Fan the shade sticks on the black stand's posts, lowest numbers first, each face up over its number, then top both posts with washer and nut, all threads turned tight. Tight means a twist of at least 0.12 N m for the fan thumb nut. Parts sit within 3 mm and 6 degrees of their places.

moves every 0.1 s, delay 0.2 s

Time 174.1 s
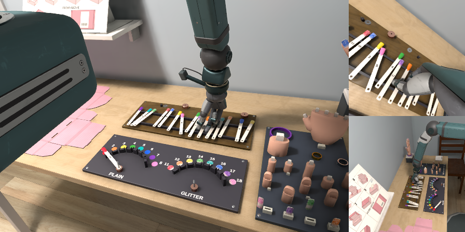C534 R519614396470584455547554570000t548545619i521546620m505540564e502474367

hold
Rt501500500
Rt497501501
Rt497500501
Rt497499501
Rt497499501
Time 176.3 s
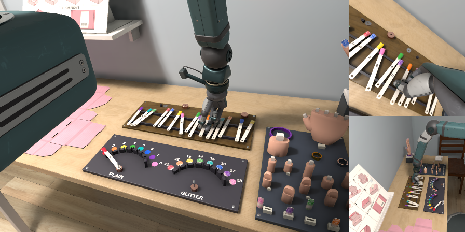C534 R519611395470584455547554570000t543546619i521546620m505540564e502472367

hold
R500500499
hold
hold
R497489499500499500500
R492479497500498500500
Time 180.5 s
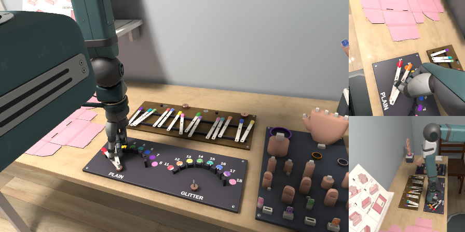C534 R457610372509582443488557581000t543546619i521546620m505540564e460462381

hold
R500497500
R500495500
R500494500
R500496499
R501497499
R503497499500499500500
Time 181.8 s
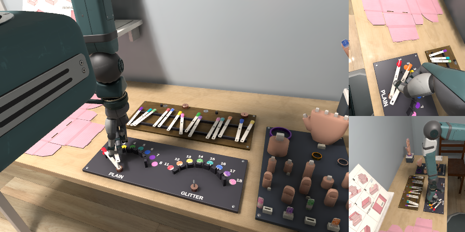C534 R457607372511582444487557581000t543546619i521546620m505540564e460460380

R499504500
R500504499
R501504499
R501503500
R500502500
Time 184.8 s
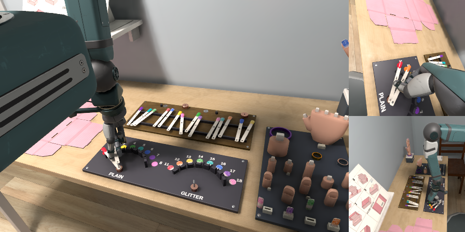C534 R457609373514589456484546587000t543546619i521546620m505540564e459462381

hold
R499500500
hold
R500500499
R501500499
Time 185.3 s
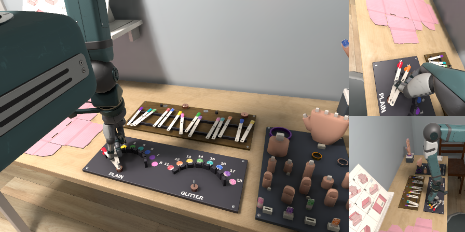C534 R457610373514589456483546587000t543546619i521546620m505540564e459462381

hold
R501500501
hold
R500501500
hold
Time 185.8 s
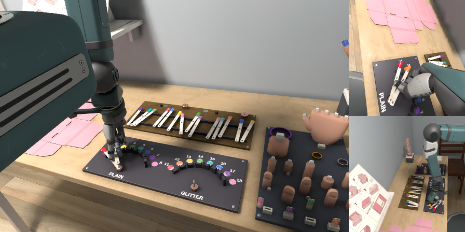C534 R457610373514589456484546587000t543546619i521546620m505540564e459462381

R500501500
hold
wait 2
R500501500
R500502500
hold
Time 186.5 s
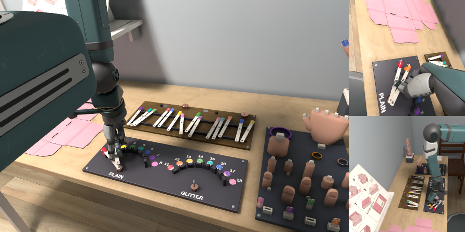C534 R457610373514589456483546587000t543546619i521546620m505540564e459463381

hold
Ri500499500
hold
hold
R500500500500499500500
hold
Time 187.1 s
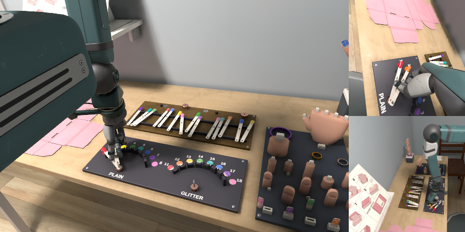C534 R457610373514589456483546587000t543546619i521545620m505540564e459463381

R500500500500499500500
R501500501i500501500
hold
hold
hold
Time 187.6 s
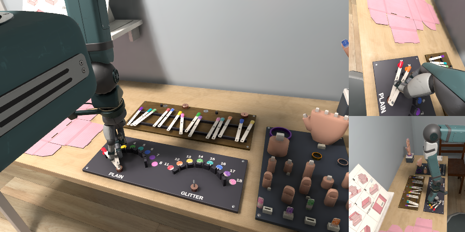C534 R457610373515589456482546587000t543546619i521545620m505540564e459463381

hold
Rt500501500i500499500
hold
hold
Rt500501501
Rt500501500
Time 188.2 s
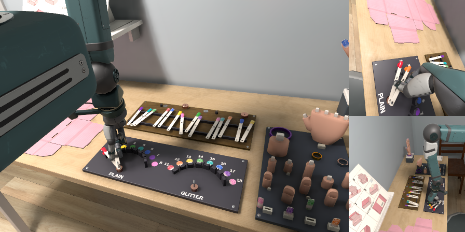C534 R457610373515589456482546587000t544546619i521545620m505540564e459463381

Ri500501500
Rt501500500
hold
hold
hold
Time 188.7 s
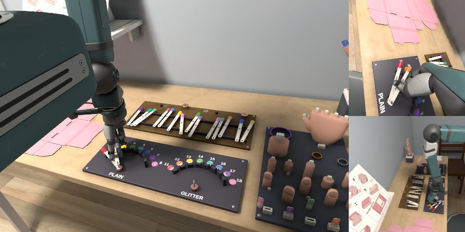C534 R457610373515589456482546587000t545545620i521545620m505540564e459463381

Rt511501496
hold
Rt511501496
Rt504501499
R501500500t500500501
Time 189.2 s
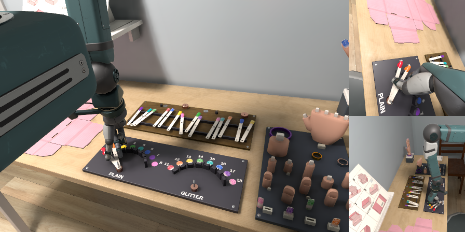C534 R457610373515589456482546587000t556546616i521546620m505540564e459463381

Rt497500501
R501500501
hold
hold
hold
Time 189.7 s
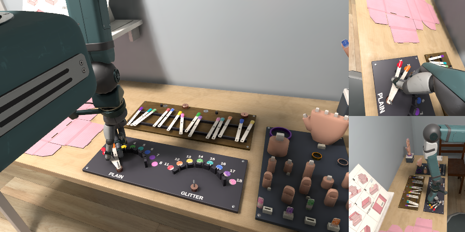C534 R457611373515589456483546587000t555547616i521546620m505540564e459463381

R502488501500502500500
R506478504500504500500
R515478512499510501500
R523487519498515502500
R529494524498518502500
R531498524498519502500
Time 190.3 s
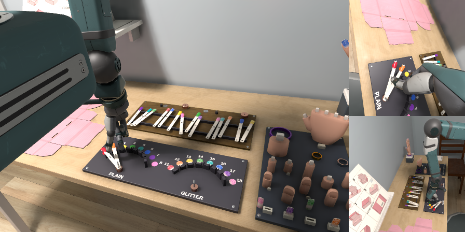C534 R461603376510588454491546588000t555546616i521546620m505540564e464455378

R532500525498519502500
R532500526498519502500
R533500526499519502500
R535500527499519502500
R536500528498518502500
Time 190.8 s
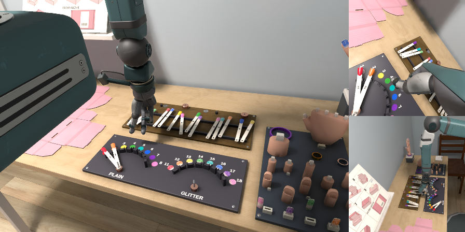C534 R476602389490587451519550584000t554546616i521546620m505540564e477456376

R535501528498518502500
R531508525499516502500
R526514520499513501500
R516518512500507501500
R507518505500503500500
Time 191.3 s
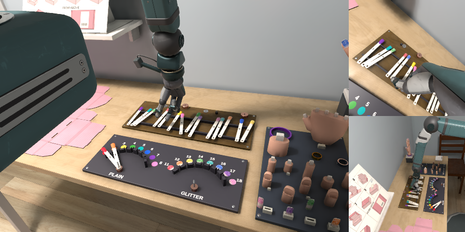C534 R494605404471584454544554572000t554546616i521546620m505540564e486464375

R501512500
hold
hold
hold
Rt492501502
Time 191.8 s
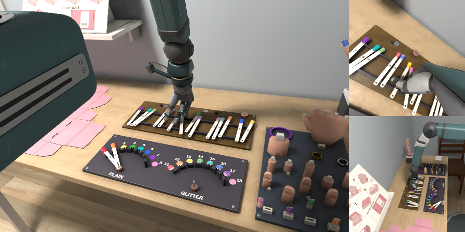C534 R496610405470584455545554571000t554546616i521546620m505540564e487469375

hold
hold
hold
hold
hold
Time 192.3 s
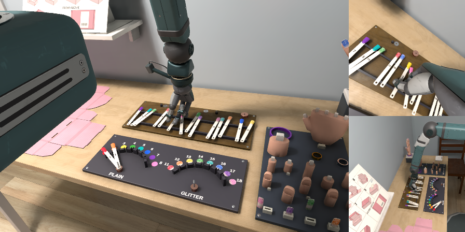C534 R496610405470584455545554571000t547547619i521546620m505540564e487469375

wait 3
R500503501500499500500t500499500
R499506501
R499508500501499500500
R500508500
R500506500
R500502500500500500500
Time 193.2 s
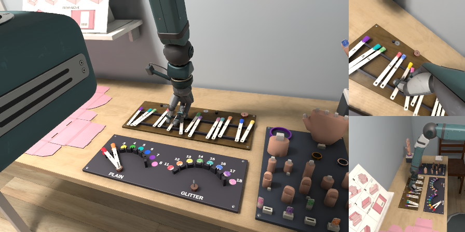C534 R495613405471584455545554572000t546547619i521546620m505540564e487472375

hold
hold
Rt497500501
hold
hold
Rt497500501i500499500
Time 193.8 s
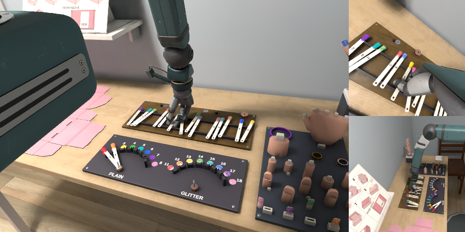C534 R495614405471584455545554572000t545546619i521546620m505540564e487472376

hold
Rt497499501
hold
hold
Rt498500500i500501500
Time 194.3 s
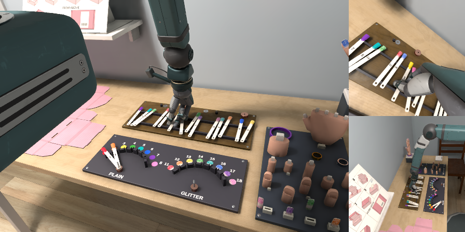C534 R495614405471584455545554572000t543545620i521545620m505540564e487472376

hold
hold
R500498500
R500496500
R500495500
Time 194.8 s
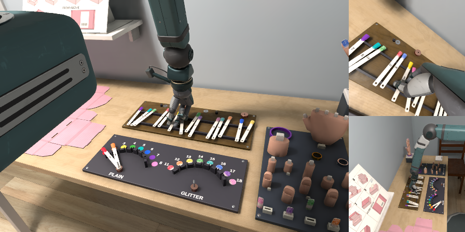C534 R495614405471584455545554572000t543545620i521546620m505540564e487472376

R500494500
R500493500
R500493500
hold
hold
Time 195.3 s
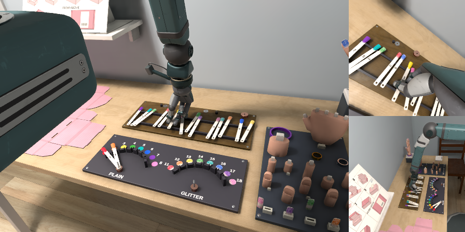C534 R495611405471584455545554572000t543545620i521546620m505540564e487469375

hold
R499489498
R495480495499498500500
R485480485498496501500
R473487473497493501500
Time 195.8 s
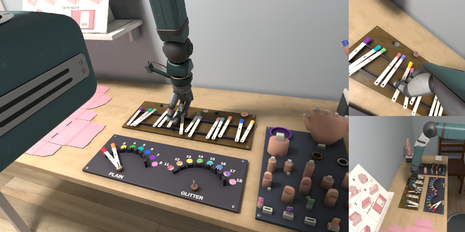C534 R495607405471584455545554572000t543545620i521546620m505540564e486465375

R466494467497491501500
R464498464497490501500
R464500464497489501500
R464501464496489501500
R464501465496488501500
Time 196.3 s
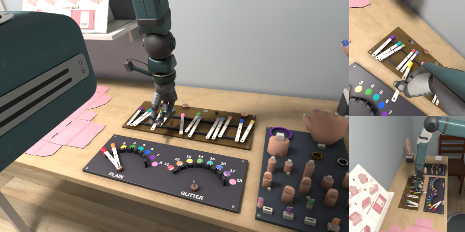C534 R478602388478582447531558575000t543545620i521546620m505540564e479457375

R465501466496488501500
R469502469497488501500
R476505475498490501500
R485510484498494500500
R493513493499497500500
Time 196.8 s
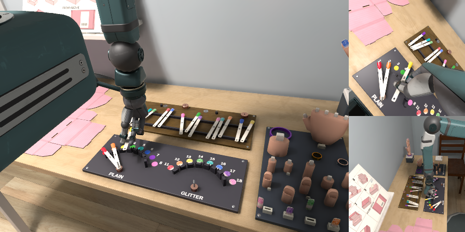C534 R463603372488579439516562577000t543545620i521546620m505540564e467456378

R498510498
hold
hold
hold
R500500501
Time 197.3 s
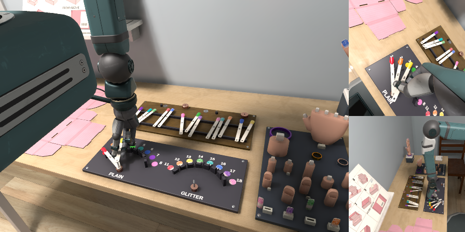C534 R460607369490578438512563577000t543545620i521546620m505540564e466460380

R499501502500499500500
R498502502
R499503500
R501504499
R501504499
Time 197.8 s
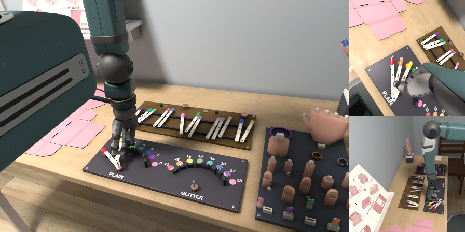C534 R460608370491578438512563577000t543545620i521546620m505540564e465461380

hold
R499502501
R500502501
hold
R501501500
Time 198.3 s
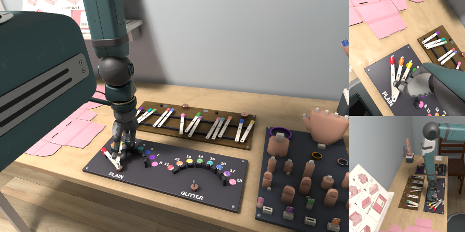C534 R460610370491578438512563577000t543545620i521546620m505540564e465462380

hold
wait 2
R500501499
R500502499
hold
hold
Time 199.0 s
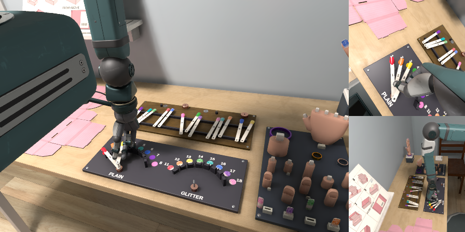C534 R460610370490578438512563577000t543545620i521546620m505540564e466463381

hold
R500500500500501500500
hold
R501500500500501500500
hold
R501500501
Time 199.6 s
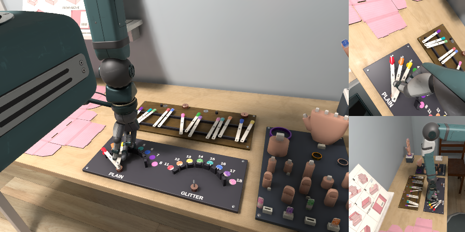C534 R460610370490578438512563577000t543545620i521546620m505540564e466463381

Ri500499500
hold
hold
Rt500501500
hold
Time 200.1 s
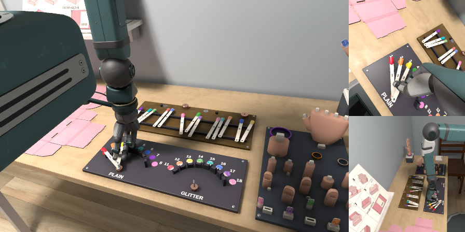C534 R460610370490578438513563577000t543544620i521545620m505540564e466463381

Rt500501500i500501500
Rt500501500
hold
Rt500501500
hold
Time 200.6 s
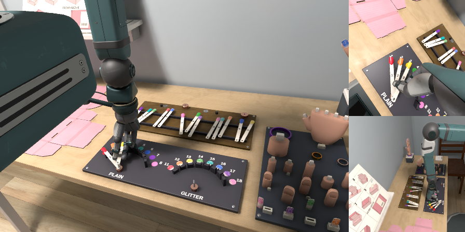C534 R460610370490578438513563577000t545545620i521546620m505540564e466463381

Rt501500500
Ri500499500
Rt500501500
Rt500501500
Rt501501500
Rt511501496
Rt511501496
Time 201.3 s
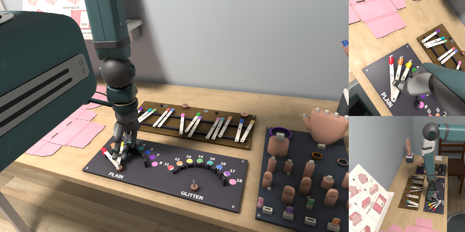C534 R460610370490578438513563577000t546545620i521545620m505540564e466463381

Rt507501497
hold
Rt499500501
R501500500
R501500500500501500500t499500500
R501500500
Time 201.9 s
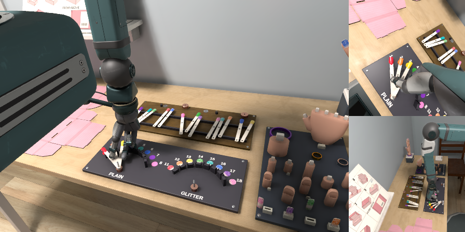C534 R460610370490578438513563577000t555546617i521545620m505540564e466463381

hold
hold
hold
R502489501
R506480503500502500500
R518479511501507500500
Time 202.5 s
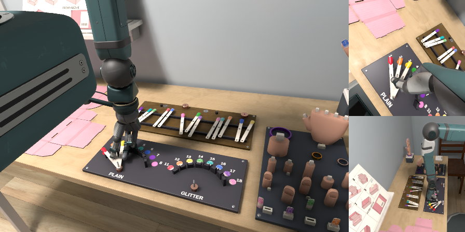C534 R461610370489578438513563577000t554546617i521545620m505540564e466462380

R532485518502512500500
R542492524502515499500
R545497527503515499500
R544500526503514499500
R544500526503513499500
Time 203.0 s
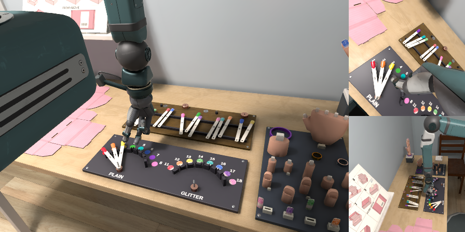C534 R477602380478580444529560574000t555546617i521545620m505540564e479456375

R544500527503512499500
R544500527503512499500
R543500525503511499500
R542501524503509499500
R534507520502507499500
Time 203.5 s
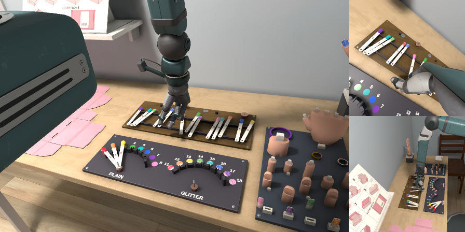C534 R497603393469582453545557569000t555546617i521545620m505540564e491460371

R524515515502505499500
R513518508
R505517503
R501510500
hold
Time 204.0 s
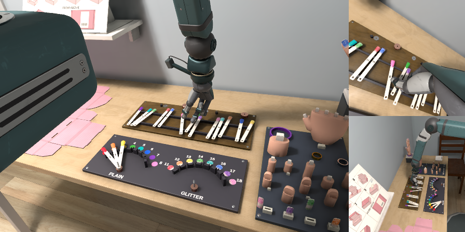C534 R510608401466584458552554566000t555546617i521545620m505540564e496469370

hold
hold
Rt492501502
hold
hold
hold
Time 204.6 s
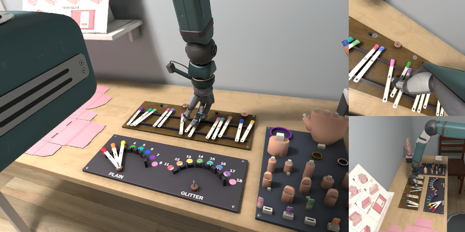C534 R510610400466584458552554566000t549547618i521545620m505540564e497470370

hold
hold
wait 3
Rt502486503
hold
hold
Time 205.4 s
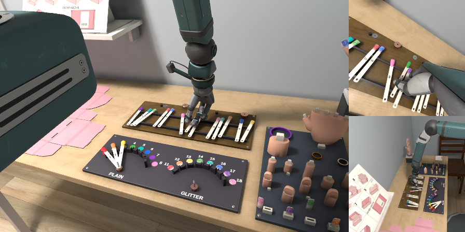C534 R510610400466584458552554566000t547541620i521545620m505540564e497470370

hold
hold
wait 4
R502501503503498498500i500501500
R504502505505497496500
R503503504504497497500
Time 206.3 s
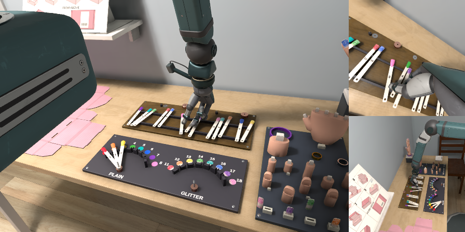C534 R511610401468586460552551568000t548533622i521545620m505540564e497470370

R501504501
R502503499
R505502498
R506501497
R506500497
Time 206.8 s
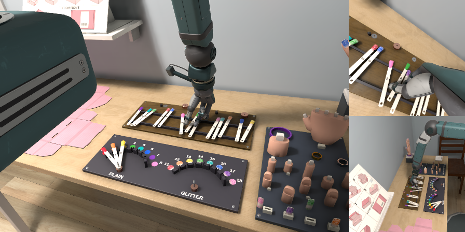C534 R512612402470587462552548571000t548533622i520545619m505540564e497471370

R504498498
R501496500
R500496500
hold
hold
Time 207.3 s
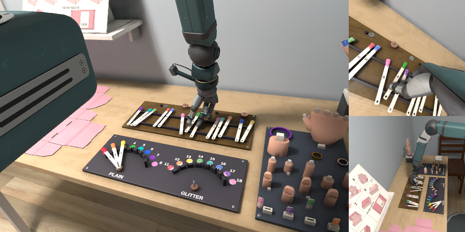C534 R514611401471587462552548570000t548533622i521546620m505540564e498470369

hold
R496500500499500501500
R491499500497500502500
R490499499496500503500
R492499499497500502500
R496500499498500501500
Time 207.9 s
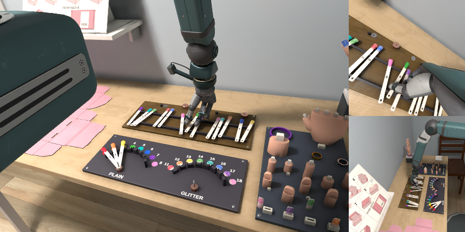C534 R511610401468585459551552569000t548533622i521546620m505540564e497470370

hold
hold
hold
Rt498514497
hold
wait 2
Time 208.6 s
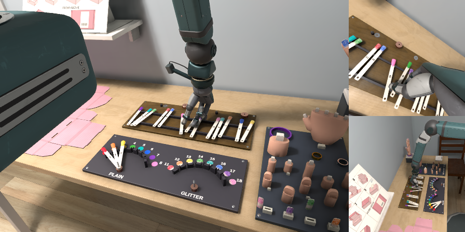C534 R510610400468584457550554568000t548539620i521546620m505540564e496470370

Rt500501499
hold
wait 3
R498501502
R497502502
R498504502t500501500
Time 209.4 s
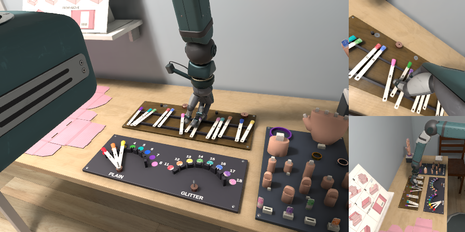C534 R510610401468584457550554568000t547547618i521546620m505540564e496470370

R499506501
hold
R499502500
R499501501
hold
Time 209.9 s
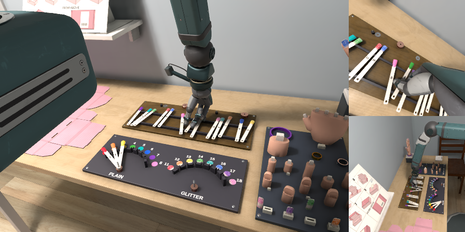C534 R509612401467584457550554568000t547548618i521546620m505540564e496472371

R500502500t500499500
R500503500
R500503499
R500502500t500501500
hold
